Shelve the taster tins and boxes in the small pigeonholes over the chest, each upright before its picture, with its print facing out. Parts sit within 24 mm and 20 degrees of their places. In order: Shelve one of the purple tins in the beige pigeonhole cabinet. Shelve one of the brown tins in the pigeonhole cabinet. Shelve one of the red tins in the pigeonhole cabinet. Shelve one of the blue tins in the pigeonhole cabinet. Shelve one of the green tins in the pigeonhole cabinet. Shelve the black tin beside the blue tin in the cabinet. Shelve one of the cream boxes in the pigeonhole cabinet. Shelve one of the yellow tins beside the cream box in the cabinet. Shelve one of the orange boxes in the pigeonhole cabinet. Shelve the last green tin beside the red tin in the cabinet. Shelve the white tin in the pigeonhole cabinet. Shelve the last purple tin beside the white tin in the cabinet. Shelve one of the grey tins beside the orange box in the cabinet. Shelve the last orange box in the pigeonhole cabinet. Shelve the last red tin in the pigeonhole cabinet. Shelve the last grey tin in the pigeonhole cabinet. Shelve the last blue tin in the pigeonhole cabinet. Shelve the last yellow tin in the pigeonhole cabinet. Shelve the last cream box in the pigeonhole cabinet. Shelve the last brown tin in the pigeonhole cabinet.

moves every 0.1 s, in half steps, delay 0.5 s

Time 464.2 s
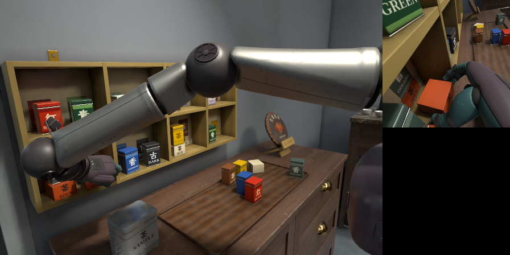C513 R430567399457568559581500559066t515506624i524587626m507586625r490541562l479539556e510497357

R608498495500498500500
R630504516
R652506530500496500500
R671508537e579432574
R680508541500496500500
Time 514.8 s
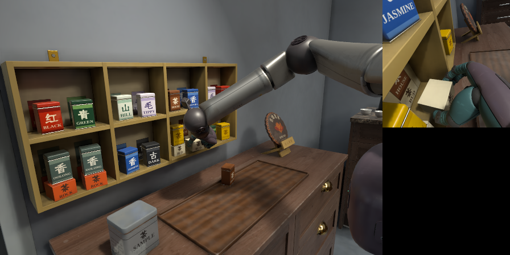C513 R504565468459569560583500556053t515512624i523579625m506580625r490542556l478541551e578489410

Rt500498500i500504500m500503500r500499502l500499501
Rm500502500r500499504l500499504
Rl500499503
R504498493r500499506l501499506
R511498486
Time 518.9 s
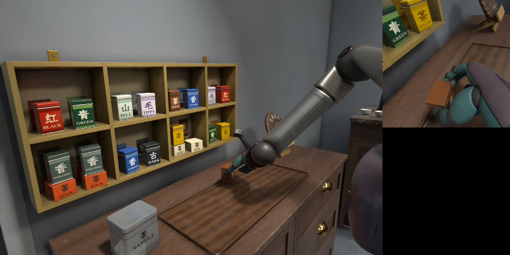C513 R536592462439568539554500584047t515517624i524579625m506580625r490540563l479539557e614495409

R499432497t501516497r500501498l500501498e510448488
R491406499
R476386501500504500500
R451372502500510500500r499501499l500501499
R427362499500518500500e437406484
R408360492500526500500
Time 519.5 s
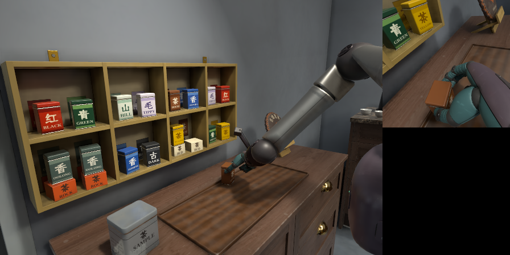C513 R536590463439568540554500584047t515516624i524578625m507579625r491540559l479539554e614493408

R401364480500536500500r500501499l500501499
R406380469500542500500
R419404460500544500500
R440432460500540500500e413488495
R461458468500532500500
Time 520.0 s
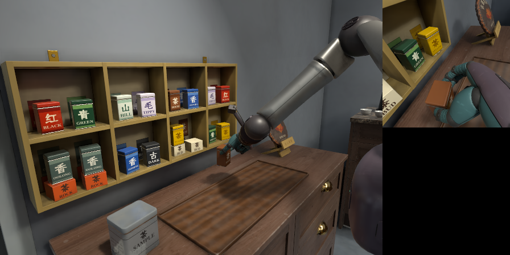C513 R532572463440568541557500582047t515516624i524578625m507579625r490541557l479541552e610477405

R479476477500522500500
hold
R497494493
hold
hold
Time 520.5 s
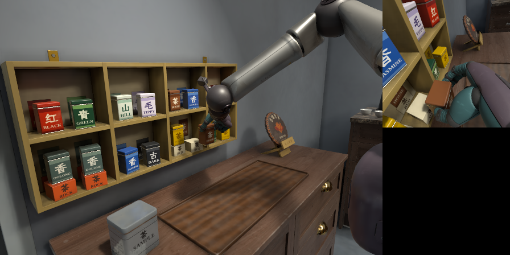C513 R513547459453568556577500564047t515516624i524578625m507579625r490542556l478542551e590466403

R497500505
R490502515
R480504532
R471506546500502500500
R463508555
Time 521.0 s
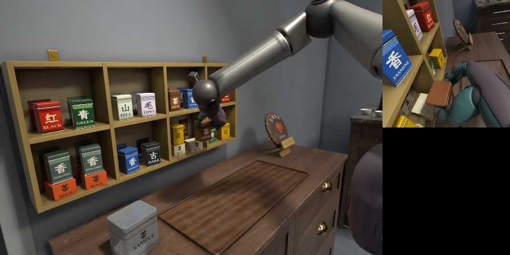C513 R511544456459568560583500556047t515516624i524578625m507579625r490542556l478542551e585466403

R464508557
R465508551
R473508542
R483506527
R491506514t501512498i499494499m500494498r500501500
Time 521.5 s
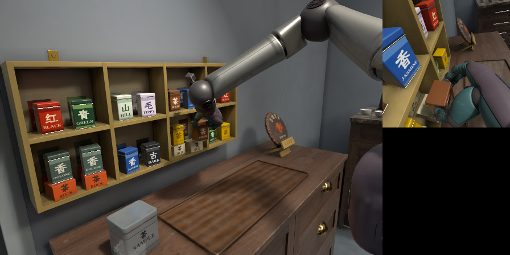C513 R507545462459568560583500556047t515516624i524578625m507579625r490542556l478542551e583468403

R497506505t500504500i500498500m500498500
R500508500t500499500i500501500m500501500r500499500
Rt500497500i500503500m500503500r500499500
Rt500496500i500505500m500505500
hold
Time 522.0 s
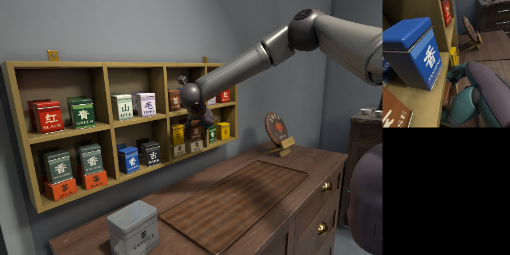C513 R501547471460569561583500555047t515516624i524578625m507579625r490542556l478542551e577474405

Rt500497500i500502500m500502500r500499502l500499501
Rr500499504l501497503
Rl500499504
Rr500500506l500499503
Rr500500505l500501504
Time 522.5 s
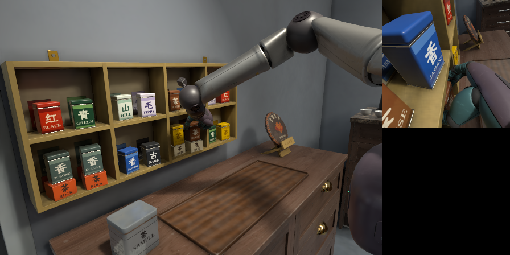C513 R501548471460568561583500555053t515513624i524581625m507582625r490541556l478542551e576475405

R505498492l501499504
R512496481r500500502l501499504
R526494462r500500502e520486498
R538490444e534476495
R555484424e549462491
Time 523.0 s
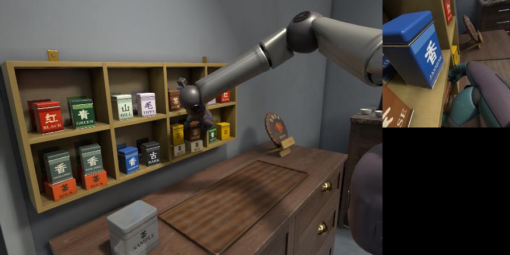C513 R501548471460568561583500555058t515510624i524583625m507584625r490540562l478540555e576475405

R573480411500498500500e560450484
R590478403500494500500e577438475
R605478398500492500500t500494500i500506500m500506500e587434467
R612478398500490500500t500484500i500514500m500516500e590434460
R612478403500492500500i500514500e588436454
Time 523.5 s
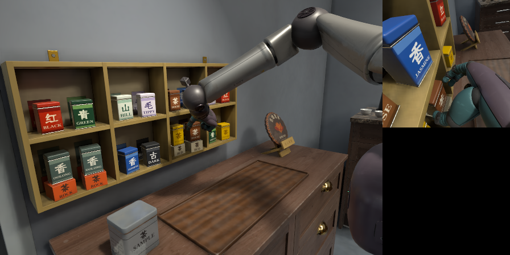C513 R504548467460568561583500555058t515510624i524583625m507584625r490540566l479539559e579473405

R600480414500492500500i500510500e578444455
R584484428500494500500
R560490446500494500500
R540494464
R523496479
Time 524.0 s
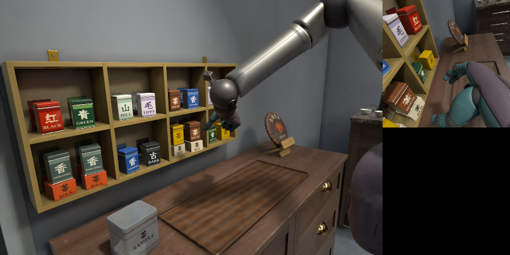C513 R523544446457568559581500559078t515500625i524593626m507594626r490540566l479539559e593461400

hold
hold
hold
hold
hold
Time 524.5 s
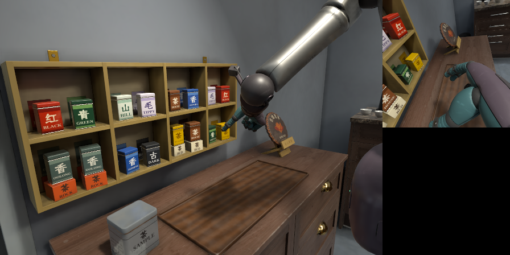C513 R537541434454568558578500562090t515494624i524599626m507599625r490540566l479539559e606452392

hold
hold
hold
hold
hold
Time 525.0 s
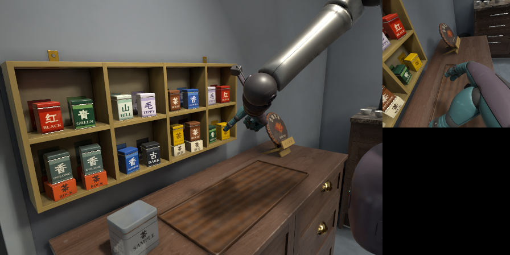C513 R537541434454568557578500562090t515494624i524599626m507599625r490540566l479539559e607451391

hold
hold
hold
hold
hold
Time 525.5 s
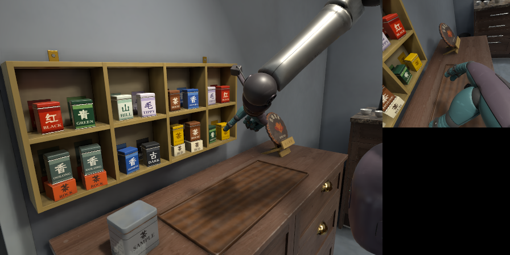C513 R537541434454568557578500562090t515494624i524599626m507599625r490540566l479539559e607451391

done
